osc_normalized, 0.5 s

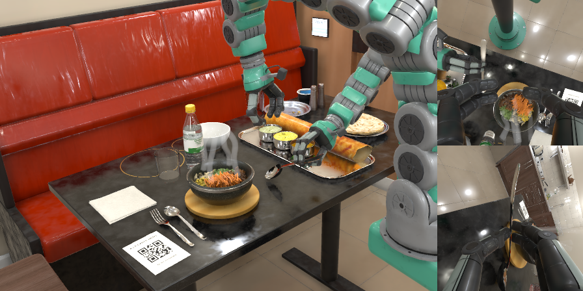R 477 191 108, -21 90 -39, 29 44 85, 0, tips 0 -6 144, 12 8 146, -12 6 146. L 464 310 264, -20 -14 -97, -39 92 -5, 36, tips 0 27 129, 12 -26 131, -12 -26 130. Camera -463 977 711, 80 -44 -41, -51 -86 -7

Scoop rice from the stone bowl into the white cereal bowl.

[-0.294, 0.192, 0.291, -0.113, -0.174, 0.100, 1.00, 0.000, 0.000, 0.000, 0.000, 0.000, 0.000, 0.000, 0.000, 0.000, 0.166, 0.606, 0.350, 0.187, -0.252, 0.191, 0.43, 0.000, 0.000, 0.000, 0.000, 0.000, 0.000, 0.000, 0.000, 0.000]
